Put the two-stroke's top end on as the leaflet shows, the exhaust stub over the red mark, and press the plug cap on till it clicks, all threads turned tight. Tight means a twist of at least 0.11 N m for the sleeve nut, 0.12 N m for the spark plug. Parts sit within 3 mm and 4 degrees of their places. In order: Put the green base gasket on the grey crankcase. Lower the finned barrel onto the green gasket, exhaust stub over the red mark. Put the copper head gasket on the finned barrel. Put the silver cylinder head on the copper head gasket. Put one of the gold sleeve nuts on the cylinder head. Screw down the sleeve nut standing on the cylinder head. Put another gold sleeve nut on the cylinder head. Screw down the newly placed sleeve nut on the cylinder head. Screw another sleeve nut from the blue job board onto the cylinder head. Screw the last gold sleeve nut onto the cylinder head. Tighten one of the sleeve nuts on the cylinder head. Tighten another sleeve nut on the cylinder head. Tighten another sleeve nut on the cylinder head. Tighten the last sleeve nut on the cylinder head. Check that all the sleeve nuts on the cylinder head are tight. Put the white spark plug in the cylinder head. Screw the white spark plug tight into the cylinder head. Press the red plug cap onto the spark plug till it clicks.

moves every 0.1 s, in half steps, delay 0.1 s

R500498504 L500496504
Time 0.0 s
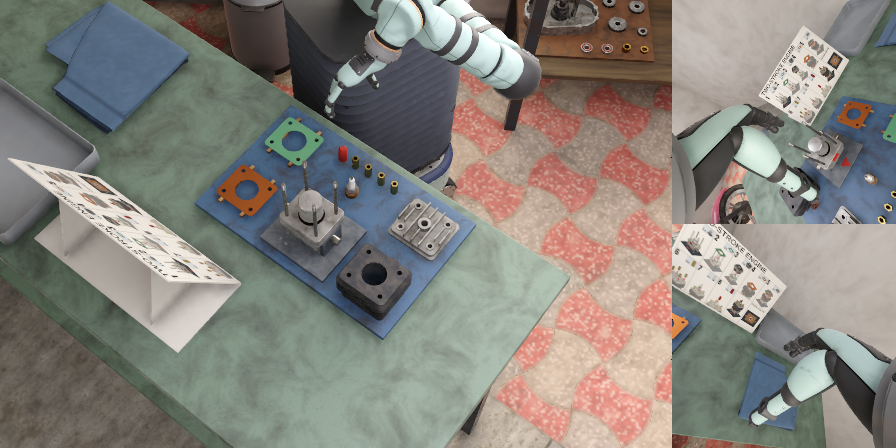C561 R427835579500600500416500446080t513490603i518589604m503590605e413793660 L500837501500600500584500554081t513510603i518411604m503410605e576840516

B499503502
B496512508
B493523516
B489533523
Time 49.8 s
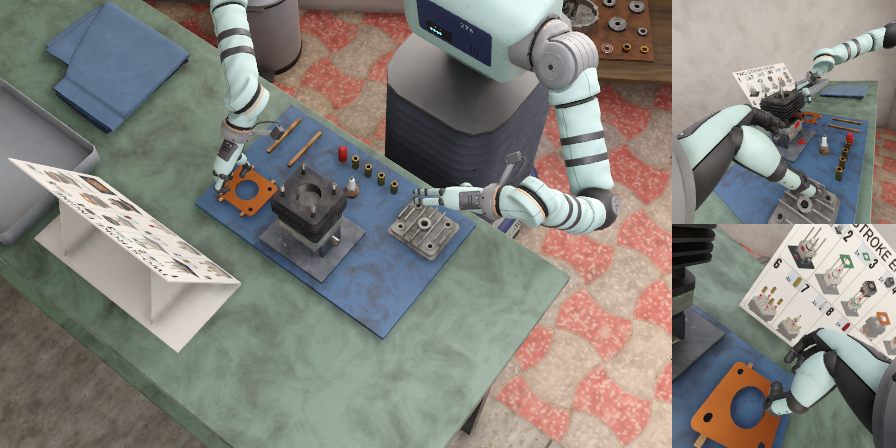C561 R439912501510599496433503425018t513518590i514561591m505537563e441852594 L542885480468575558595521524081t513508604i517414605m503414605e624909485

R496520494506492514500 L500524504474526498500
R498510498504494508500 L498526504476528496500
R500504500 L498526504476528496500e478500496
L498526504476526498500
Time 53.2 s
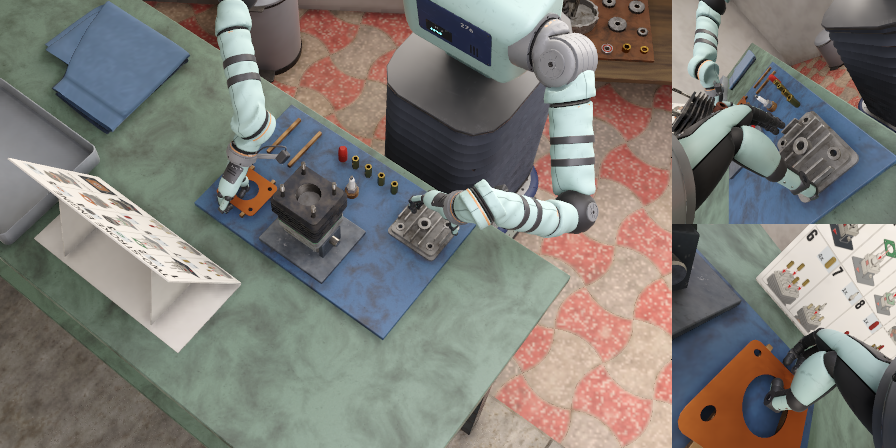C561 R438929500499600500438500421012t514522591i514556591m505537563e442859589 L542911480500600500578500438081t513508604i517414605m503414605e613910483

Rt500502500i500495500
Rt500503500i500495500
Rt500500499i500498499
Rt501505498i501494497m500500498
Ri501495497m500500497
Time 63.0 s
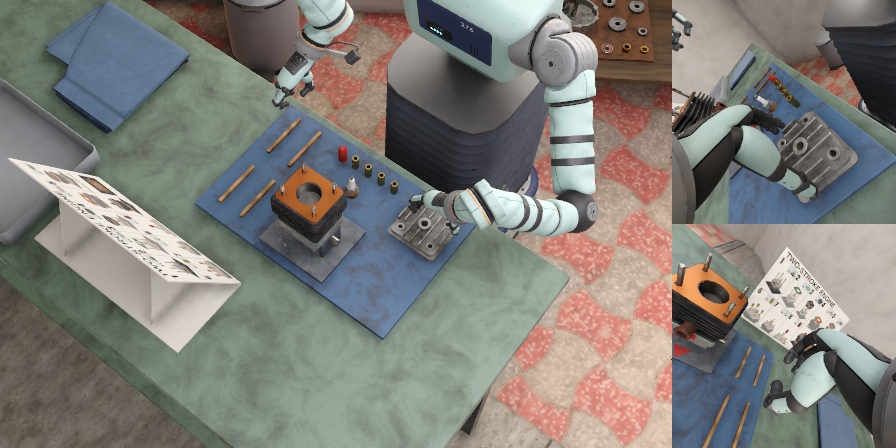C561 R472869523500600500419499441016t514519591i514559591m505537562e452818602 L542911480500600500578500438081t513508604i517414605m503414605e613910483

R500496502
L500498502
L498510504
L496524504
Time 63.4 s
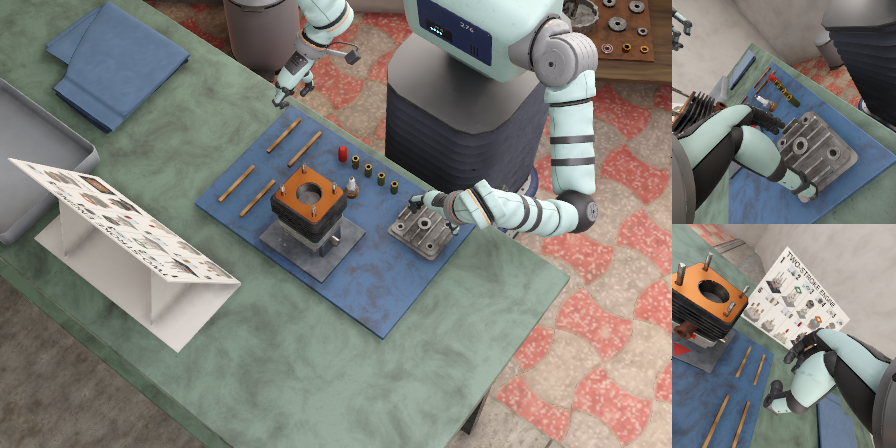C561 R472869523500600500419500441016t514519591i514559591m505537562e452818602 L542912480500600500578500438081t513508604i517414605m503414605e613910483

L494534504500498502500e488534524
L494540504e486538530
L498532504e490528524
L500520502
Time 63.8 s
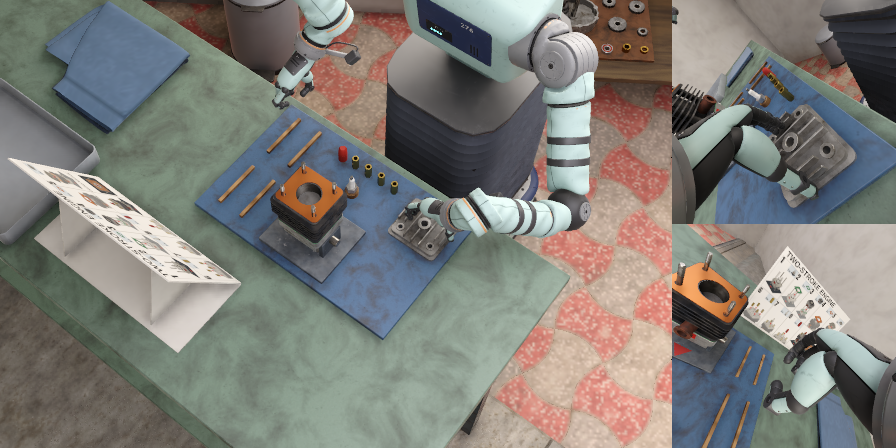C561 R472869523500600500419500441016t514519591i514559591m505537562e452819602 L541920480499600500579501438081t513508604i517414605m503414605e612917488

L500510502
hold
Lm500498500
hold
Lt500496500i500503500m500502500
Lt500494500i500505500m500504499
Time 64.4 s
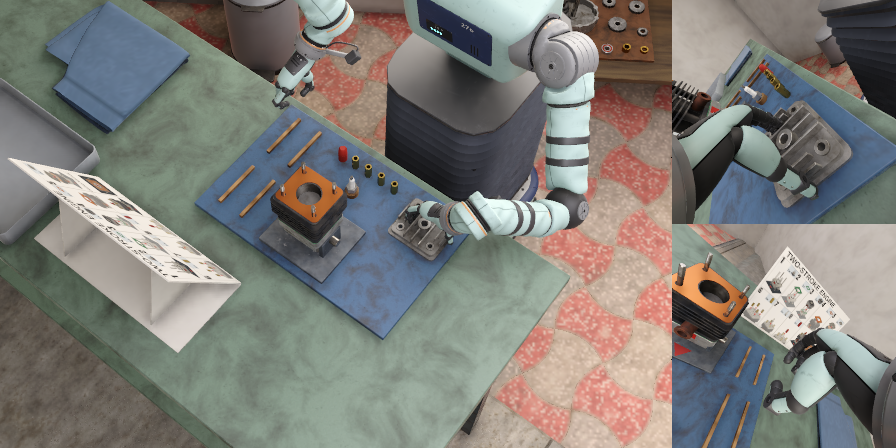C561 R472869523500600500419500441016t514519591i514559591m505537562e452819602 L541922480499600500579501438080t513507604i517414605m503415606e611919491

Li500505500m500504500
Lt500495500i500499500m499500500
L502496502t500495501i500503501m500502500
Lt500484501i500511501m500506500
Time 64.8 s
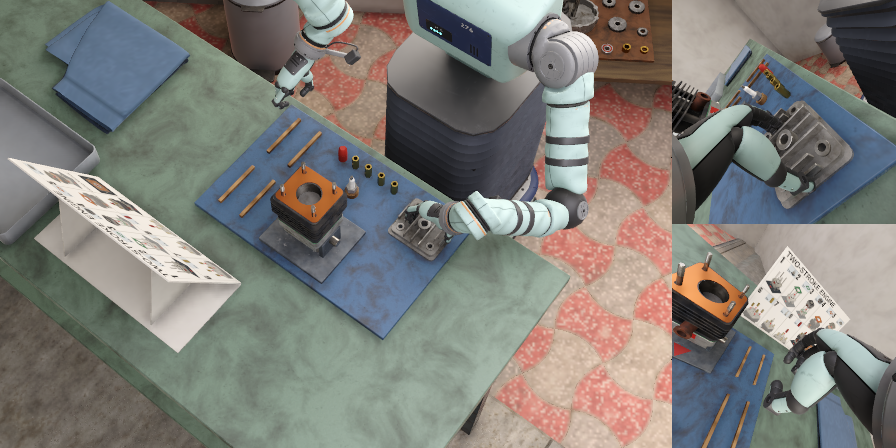C561 R472869523500600500419500441016t514519591i514559591m505537562e452819602 L541923480499600500579501438071t513501604i517418605m503418605e611919491

Lt501474500i500519501m500511500
Lt501471499i500519501m500511500
Lt501470498i500519500m500512499
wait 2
L502480502
L500460502
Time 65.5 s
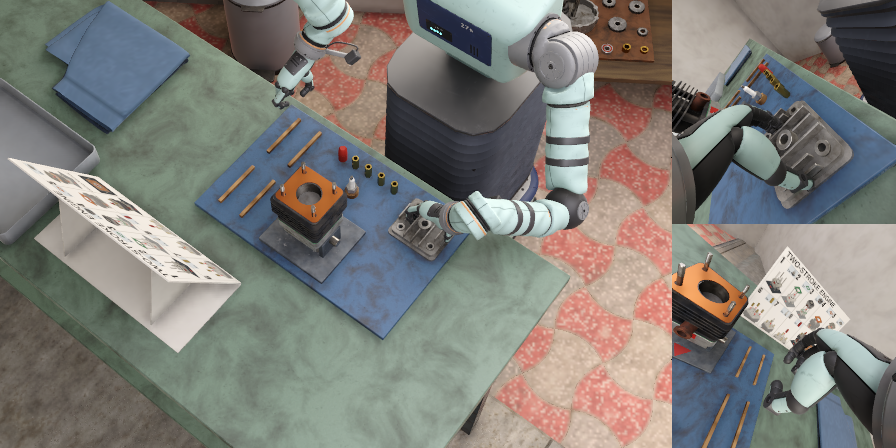C561 R472869523500600500419500441016t514519591i514559591m505537562e452819602 L541921480500600500579500438068t513500605i518420605m503419605e612918490

L494432500
L490408500e482440452
L484394500
L480390498
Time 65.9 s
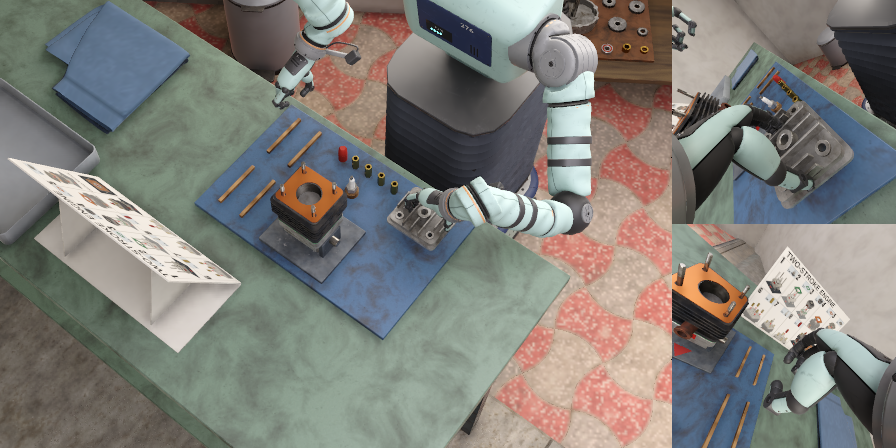C561 R472869523500600500419500441016t514519591i514559591m505537562e452818602 L538904480500600500579500438068t513500605i518420605m503419605e609905480

L478390496e468418458
L480390496e464418466
L480390498e466414470
L476392498
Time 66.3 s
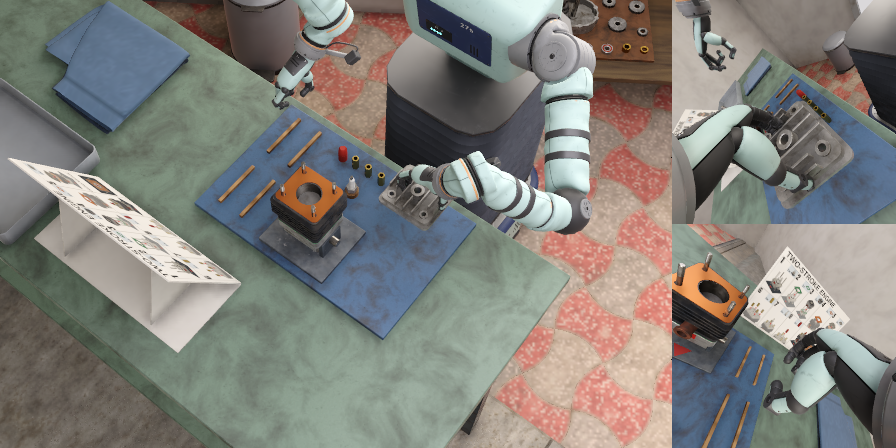C561 R472869523500600500419500441016t514519591i514559591m505537562e452818602 L534883478500600500579500438068t513500605i518420605m503419605e604890473

L464398498
L448406498
L428428498e418444508
L408454497
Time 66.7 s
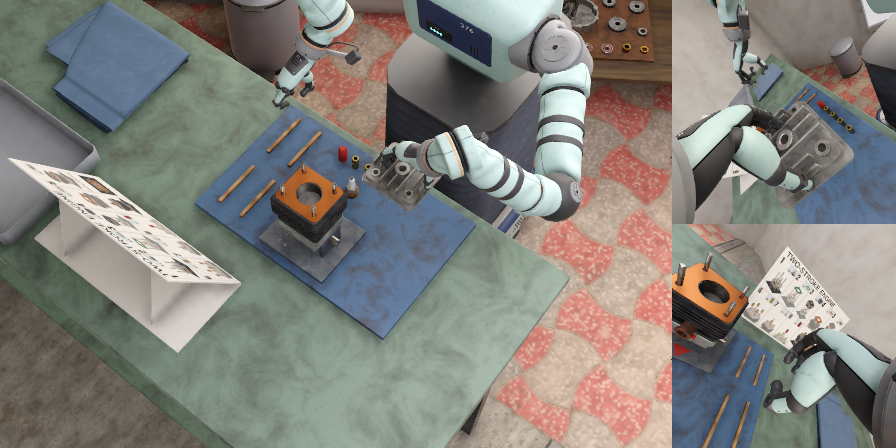C561 R472869523499600500419500441016t514519591i514559591m505537562e452818602 L524862477500600500579500438068t513500605i518420605m503419605e594870469

L396480499
L394494499
L396500501
L400504501
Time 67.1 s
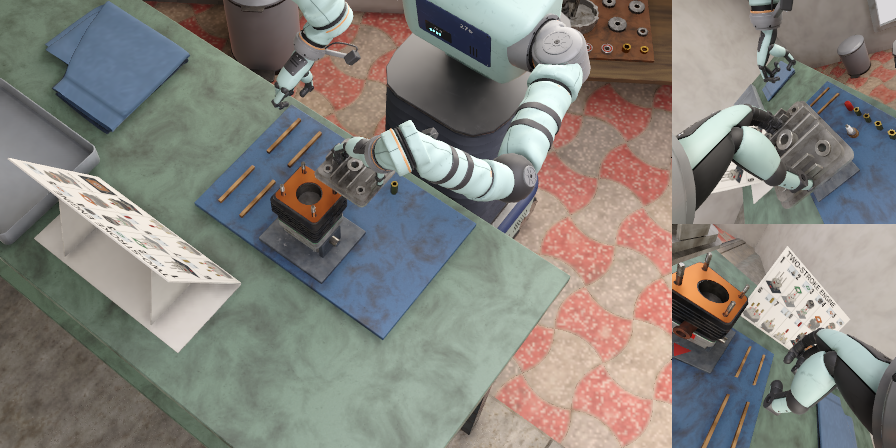C561 R472869523500600500419500441016t514519591i514559591m505537562e452819602 L501859476501600501579500438068t513500605i518420605m503419605e573862475

L414512502
L434520504498502502500
L462524502
L488522502
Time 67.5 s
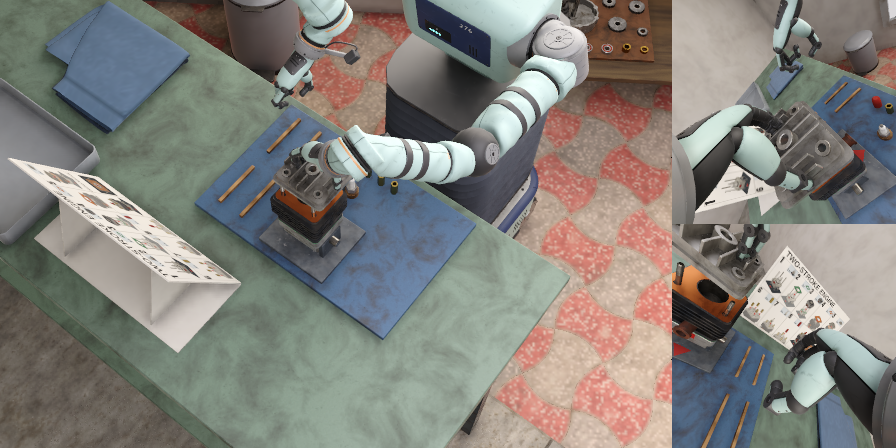C561 R472869523500600500419500441016t514519591i514559591m505537562e452819602 L484862476501600500578500438068t513500605i518420605m503419605e557856485

L502514502
hold
hold
hold
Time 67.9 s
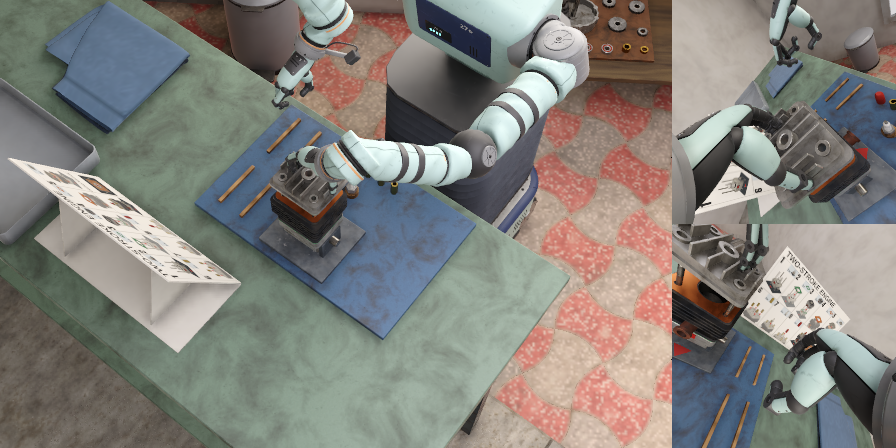C561 R472869523500600500419500441016t514519591i514559591m505537562e452819602 L483866476500600500578500438068t513500605i518420605m503419605e556859486

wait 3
L506494504
L506494504t502470498i498519500m501511499
hold
hold
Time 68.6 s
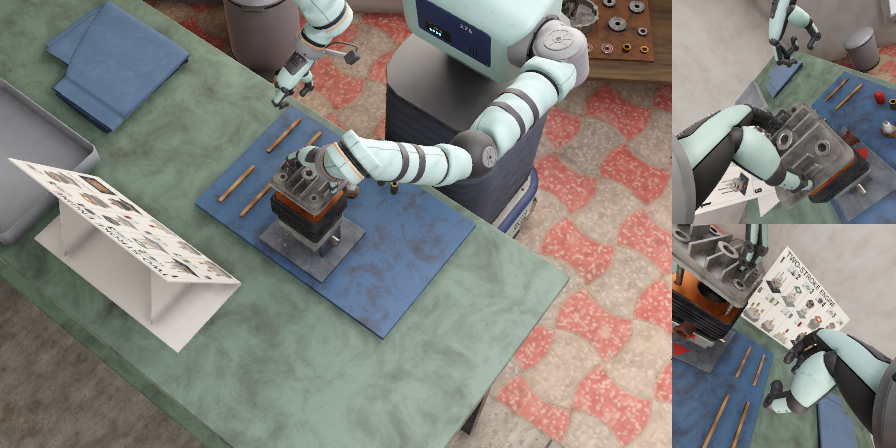C561 R472869523500600500419500441016t514519591i514559591m505537562e452819602 L483866476500600500578500438068t513500605i518420605m503419605e556859485

L500504504502498502500
L496514506
L498516506
L502512504
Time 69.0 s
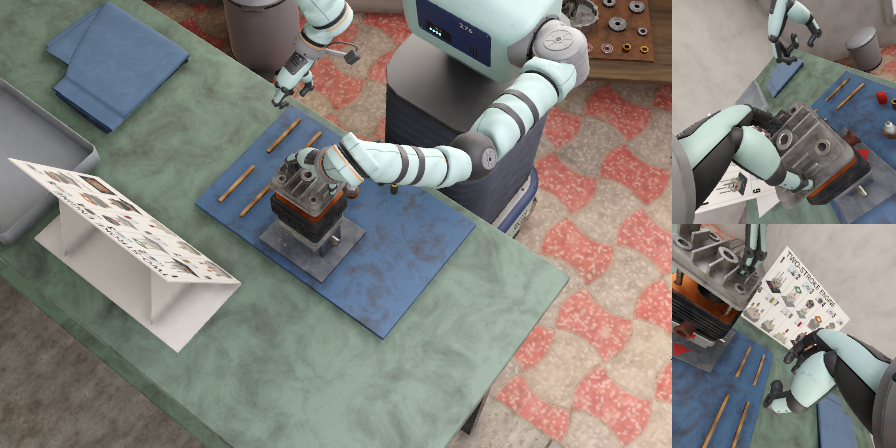C561 R472869523500600500419500441016t514519591i514559591m505537562e452819602 L482869477499600501579501438068t514500605i517420605m504420605e556862485

L504510502
L506510504
L504514502e496518506
L504516502
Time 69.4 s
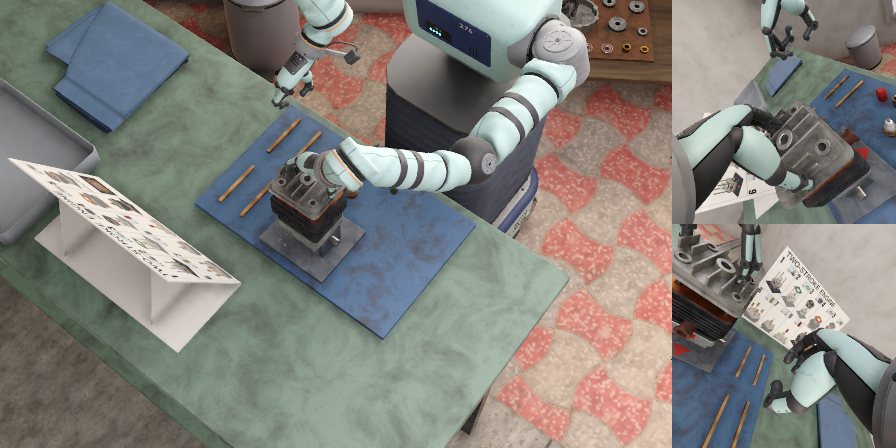C561 R472869523500600500419500441016t514519591i514559591m505537562e452819602 L482872477499600500579501438068t514500605i517420605m504420605e556866485

L504516502
L504516502
L502510502
L504506502t500470498i500519501m501511500
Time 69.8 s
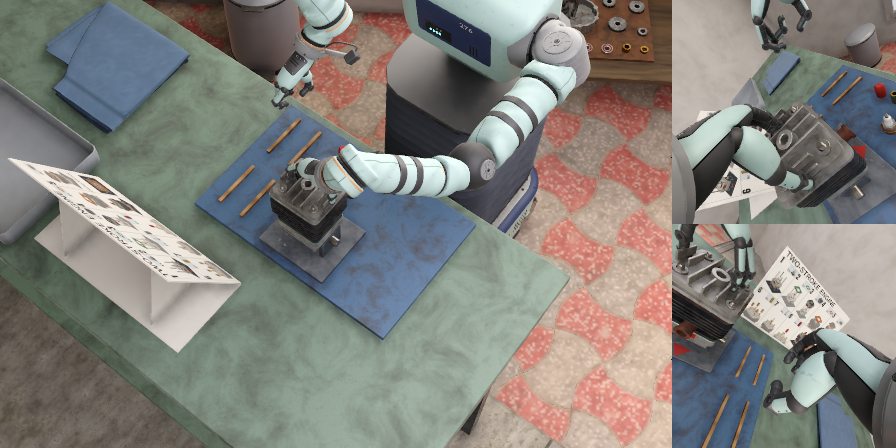C561 R472869523500600500419500441016t514519591i514559591m505537562e452819602 L482877477499600501579501438068t514500605i517420605m504420605e557869485

L504502502
hold
Li500518499m500511499
hold
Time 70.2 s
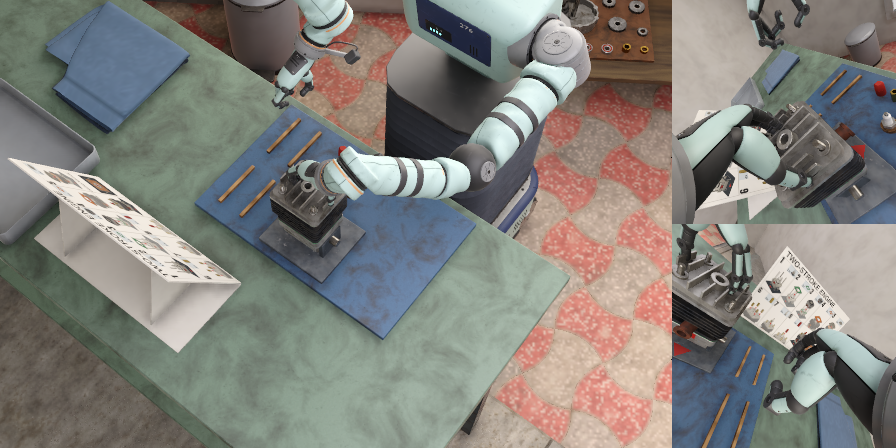C561 R472869523500600500419500441016t514519591i514559591m505537562e452819602 L482878477499600501579501438065t513498605i517421606m504421605e557870485

hold
Rt501498503i499504505 L504496502
Rt501491510i498512511
Rt501479513i498523512
Rt501476509i500522507
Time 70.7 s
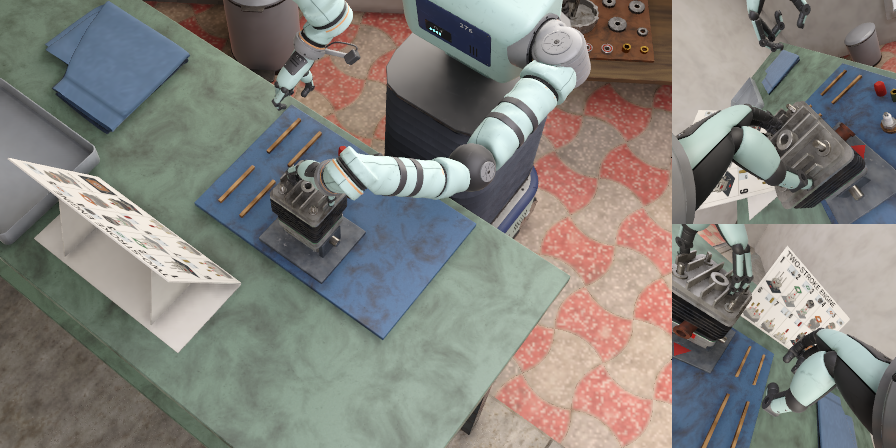C561 R472869523500600500419500441026t514514598i513568600m505537562e452819602 L482878477499600501579501438067t513500605i517421605m504420605e557870485

Rt500481503i501516501
Rt498490500
Rt498495499
hold
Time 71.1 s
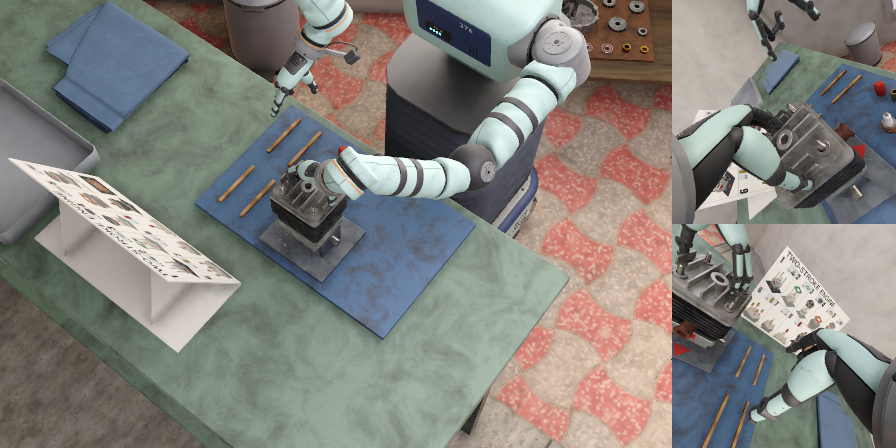C561 R472869523500600500419500441059t513491604i513589604m505537562e452819602 L482878477499600501579501438068t513500605i517420605m504420605e557870485

hold
R514506502500502500500t500507501i500489501 L504498502t501484500i500510501m500506500
R530518500500504500500t500512501i500484501 Lt500499500i500500501m500501500
R550532500500506500500t500513501i500485501 Lt500501500i500499500m500499500
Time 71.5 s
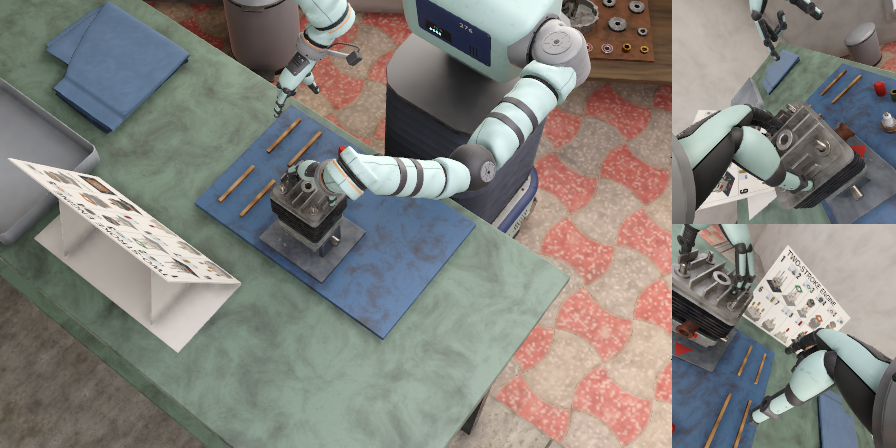C561 R474871523500600500419500442054t513493604i513582605m505537562e452819601 L482878477499600501579501438069t513501604i517420605m504419605e557870485

R566542500500510500500t500510500i500487500 L504496502t500501500i500499500m500498500
R576550498500512500500t500507500i500487500 L504482502t500501500i500498499m500498500
R580558498500512500500t500508500i500489500 L504464500t500502501i500498500m500497500
R576566500500512498500t500510500i500495500 L508446500500498500500t500504500i500495500m500496500
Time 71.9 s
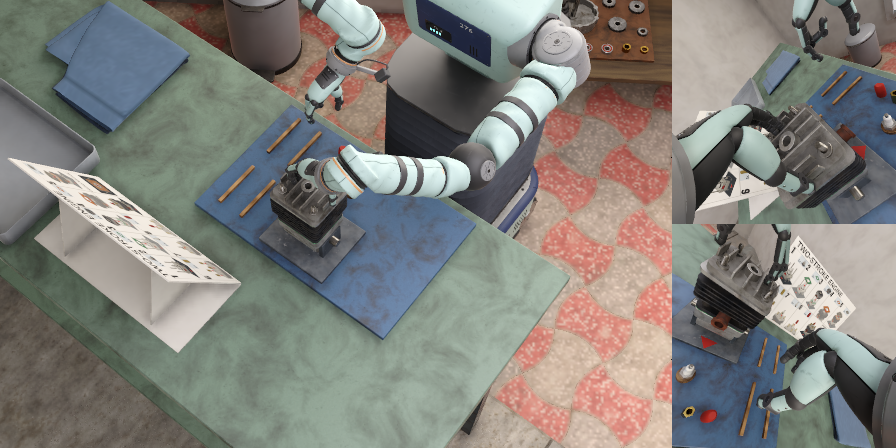C561 R488881523499600500414499448032t513506605i513565605m505537562e456819589 L482876477499600501579501438074t513504604i517417605m504417605e557869485

R566572500500512498500t500510500i500497500 L514438498500494500500t500503500i500497500
R550580500500514500500t500501500i499500500 L532450488500482500500i500499500m499499500
R534584502500514500500t500503499i500492499 L550468480500470500500
R520576502500510498500t500501500i500499500 L560484474500466500500
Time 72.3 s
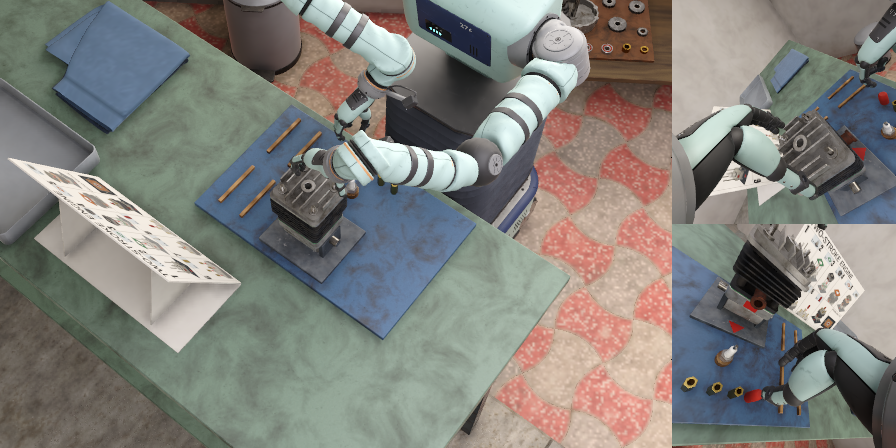C561 R502902523500600500409500459021t513514605i513560605m505537562e466827567 L489865474499600500586501450081t513507604i517414605m504414605e562864481

R508562500500508498500t500503500i500498500 L564492474500466500500
R502544502500506500500t500512498i501491498m500500498 L564494476500466500500
R500526504t500501500i500501500m500500501 L562494476500464498500
R500510504t500501500m500500501 L562494474500464498500e556514480
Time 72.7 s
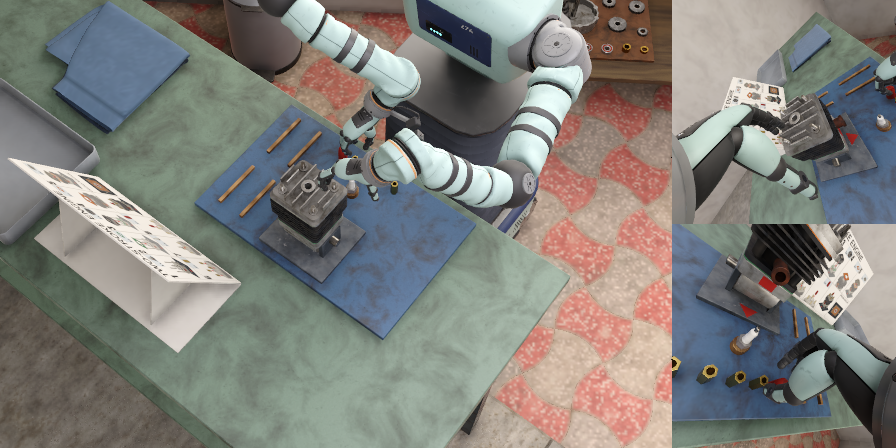C561 R503913523500600500407500463011t513522604i513554604m505537561e467834562 L503864467499600500597501475081t513507604i517414605m503414605e577868473

Rt500497501 L562492474502464500500
L562494474502464500500
L560494474500466498500
L560494474500466498500
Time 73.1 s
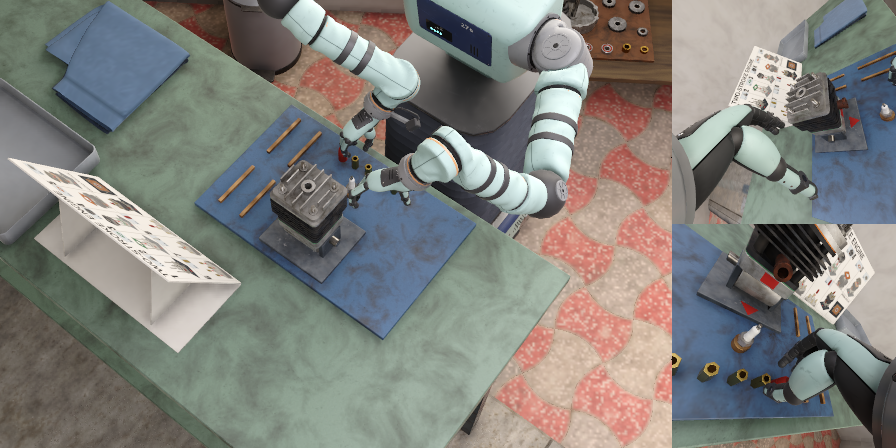C561 R503913523500600500407500462016t513519605i513559605m505537563e467835562 L515863462499600500600501500081t513507604i517414605m503414605e588870470

L560494474500464500500e556500492
L562494474500464500500e556500494
L562494474500466498500e556492496
L560494474500466498500e556490500
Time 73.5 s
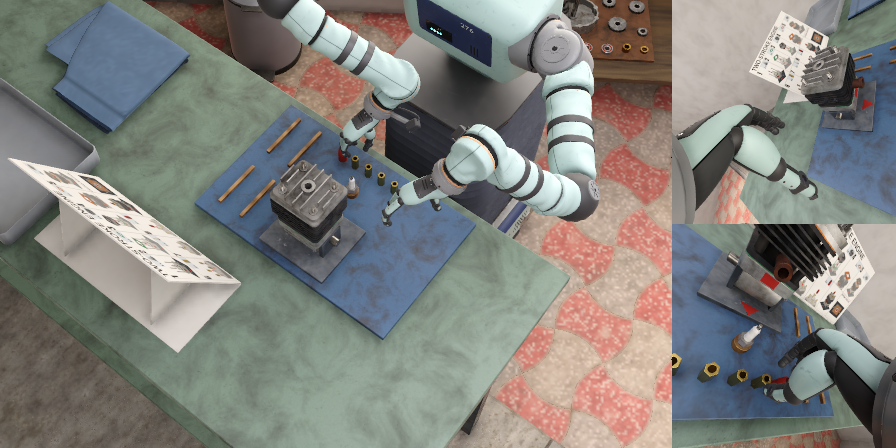C561 R503913523500600500407500462016t513519605i513559605m505537563e467835562 L530863454499600500595501530081t513507604i517414605m503414605e606868468

L560494476500464498500e552490502
L560494476500464498500
L558494476500466500500
L550492480500472500500
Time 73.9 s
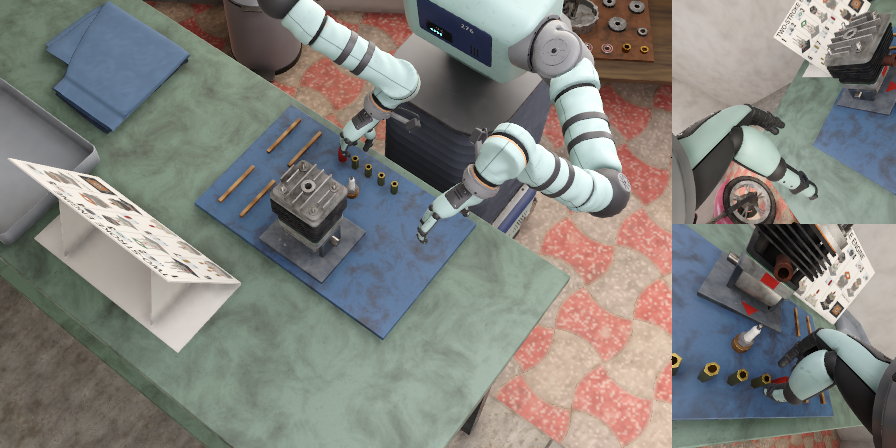C561 R503913523500600500407500462016t513519605i513559605m505537563e467835562 L542862449500600500585500552081t513507604i517414605m503414605e616866469

L540494484500476498500
L528496490500482498500
L518496494500490500500
L508496498500496500500
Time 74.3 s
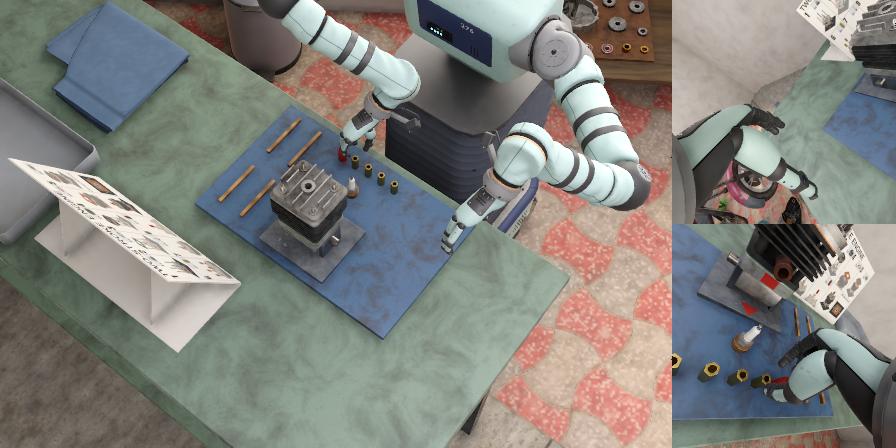C561 R503913523500600500407500462016t513519605i513559605m505537563e467835562 L551862445500600500575500566081t513507604i517414605m503414605e625863471

L502496502
hold
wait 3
L496496504
hold
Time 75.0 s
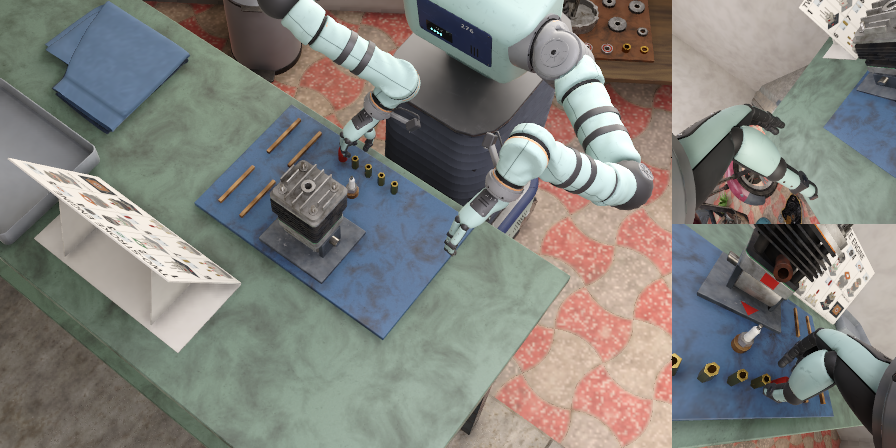C561 R503913523500600500407500462016t513519605i513559605m505537563e467835562 L551862445500600500575500566081t513507604i517414605m503414605e625863471

hold
hold
R498508502
R494520504498502500500
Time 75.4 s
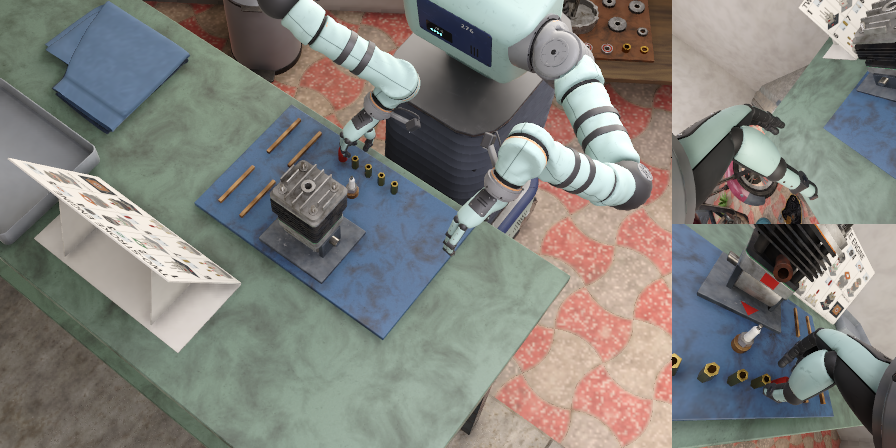C561 R503913523500600500407500462016t513519605i513559605m505537563e467835562 L550862445500600500575500566081t513507604i517414605m503414605e625863470

R494528504
R496530504e492530494
R498524504
R500516504
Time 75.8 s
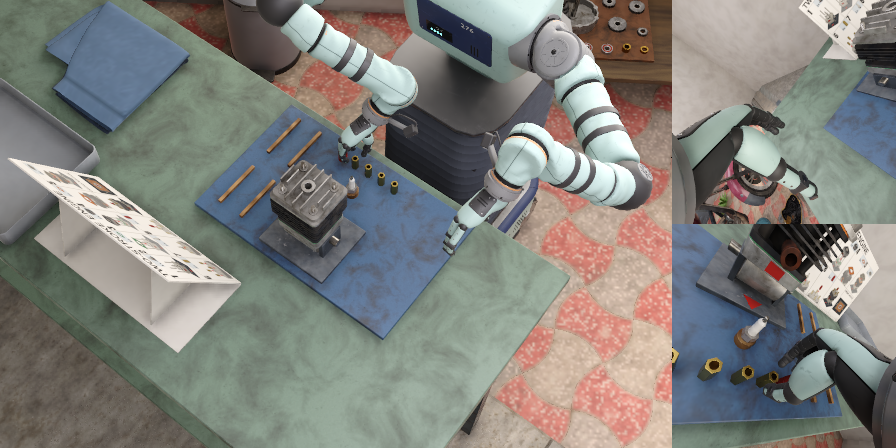C561 R502920523500600500407500463016t513519605i513559605m505537563e466841560 L550862445500600500575500566081t513507604i517414605m503414605e625863471

R500508502
L500496504
hold
hold
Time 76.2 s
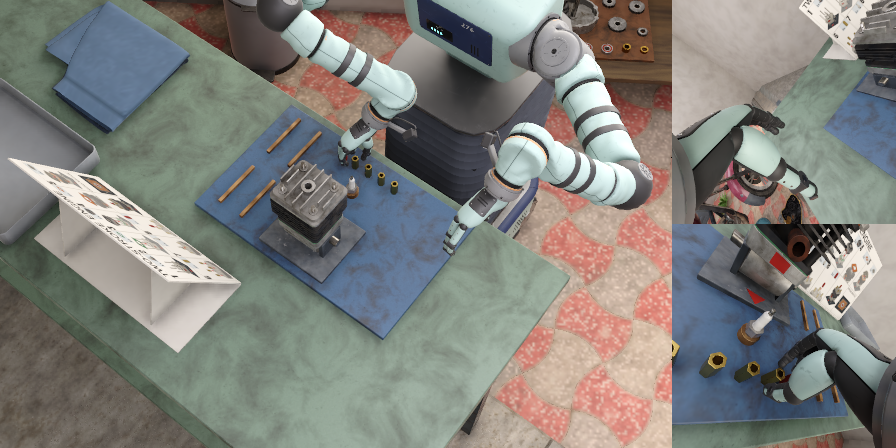C561 R502922523500600500407500463016t513519605i513559605m505537563e466842560 L550862445500600500575500566081t513507604i517414605m503414605e625863471

Rt500506500i500496500
hold
Rt500506500
Rt500505500i500496500
R500498504t500505500
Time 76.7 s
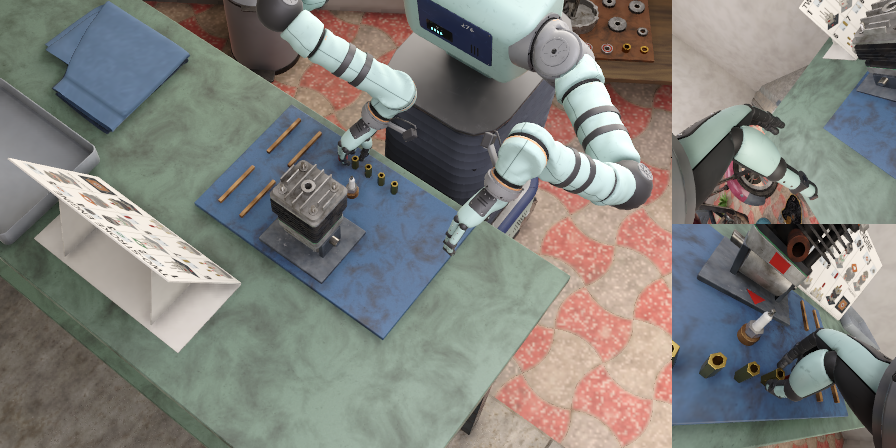C561 R502922523500600500407500463008t513525605i513555605m505537563e466842560 L551862445500600500575500566081t513507604i517414605m503414605e625863471

Rt500505500i500496500
Rt500500499i500496500
Rt500499499i500496500
Rt500501499i500499500
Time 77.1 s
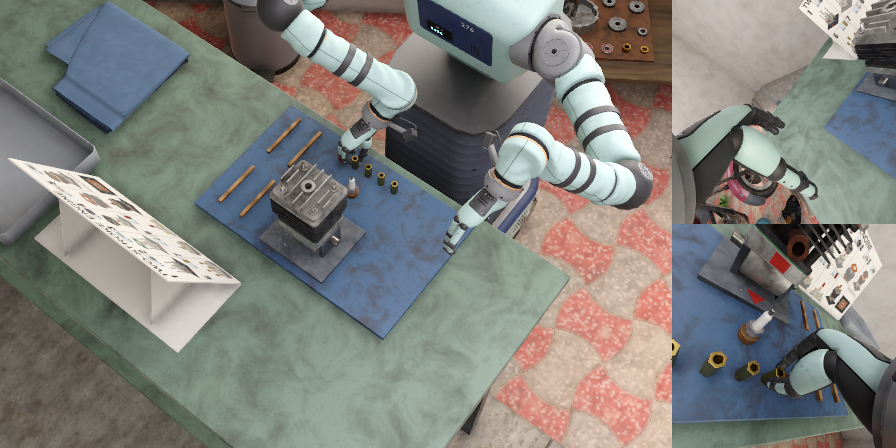C561 R502922523500600500407500463005t513527605i513552605m505537563e466842560 L551862445500600500575500566081t513507604i517414605m503414605e625863471

Rt500507499i500497499m500500499
Rt501512498i501494498m500500497
Rt501513497i502491497
Rt501512496m500500497
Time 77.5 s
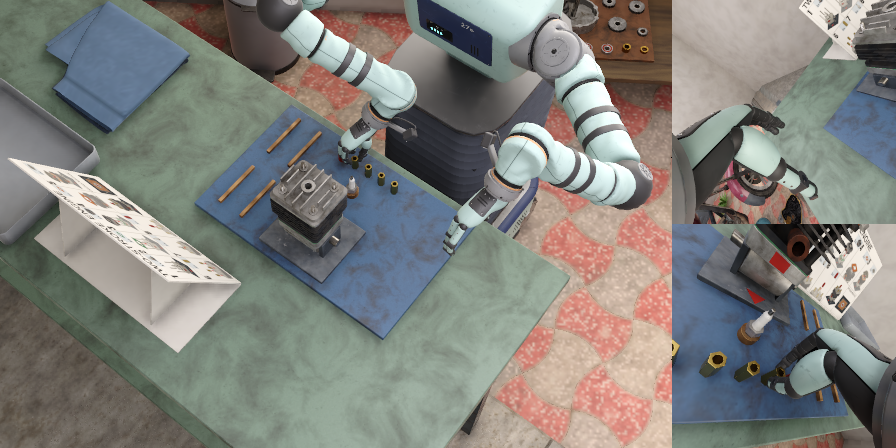C561 R502922523500600500407500463003t513528605i513551605m505537561e466842560 L551862445500600500575500566081t513507604i517414605m503414605e625863471

Ri502490496m500500497
Ri501490496
Rm500500497
hold
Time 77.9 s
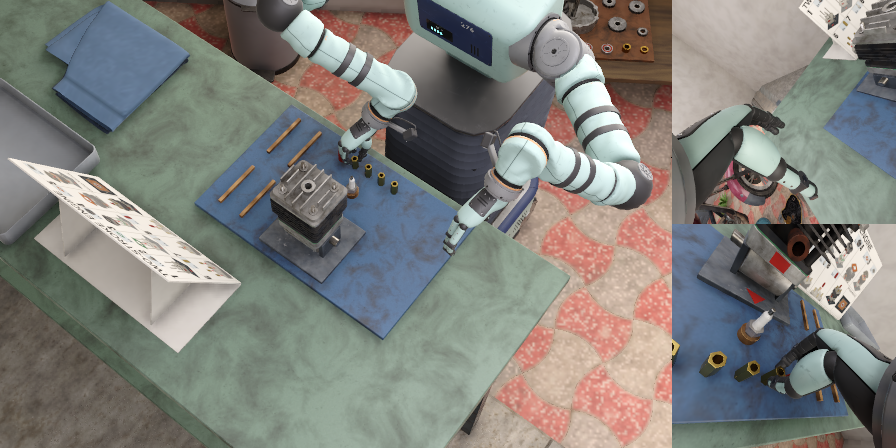C561 R502922523500600500407500463002t513529604i514550605m505537557e466842560 L550862445500600500575500566081t513507604i517414605m503414605e625863471

R500488502
R500474502m500500498
R498454502
R498434500
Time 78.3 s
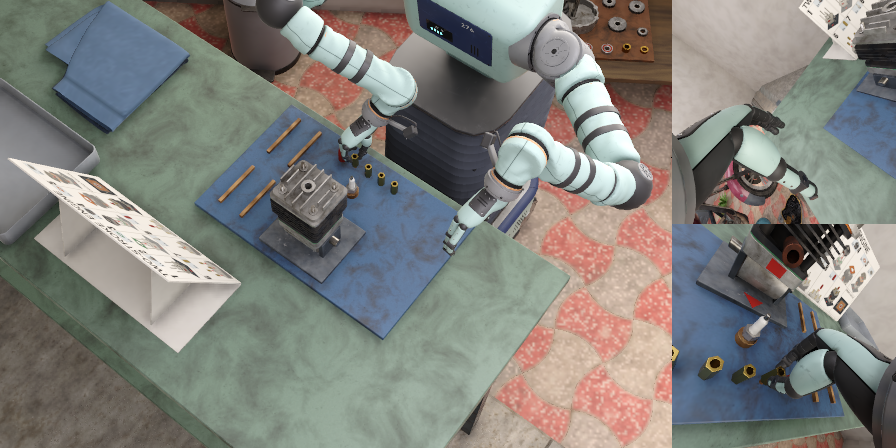C561 R502918523500600499407500463002t513529604i513551605m505537555e466840561 L550862445500600500575500566081t513507604i517414605m503414605e625863471

R500418494m500501498
R500406490
R500398488e504448530
R500398486
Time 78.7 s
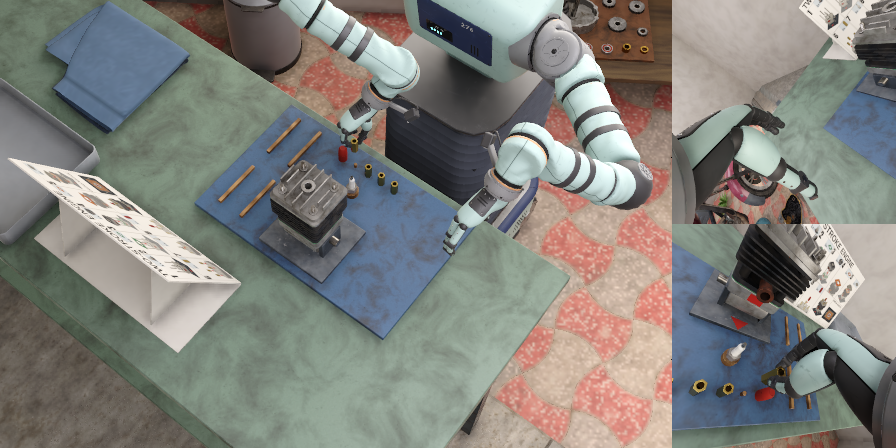C561 R502900521500600499407500463003t513529604i513551605m505538553e466828566 L551862445500600500575500566081t513507604i517414605m503414605e625863471

R498398486
R500396486
R498398482
R494402474500500500500
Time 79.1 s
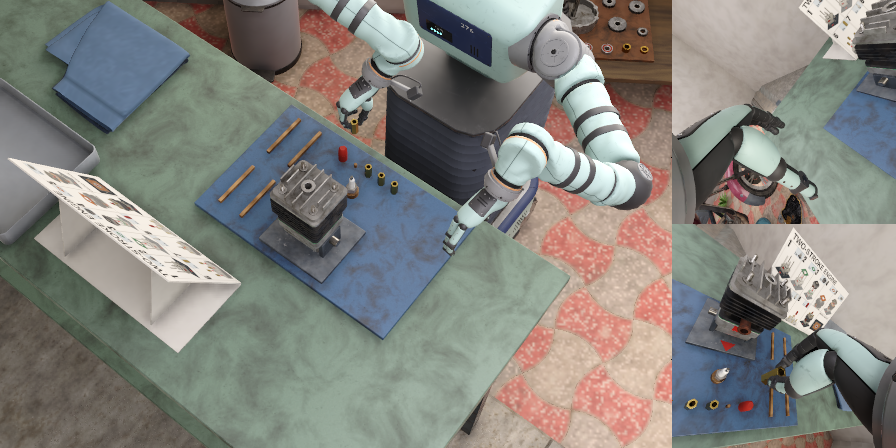C561 R501874516500600500407500463003t513529604i513551605m505538553e470813575 L551862445500600500575500566081t513507604i517414605m503414605e625863471

R486412460
R478430440500500500500
R468454424
R462478414
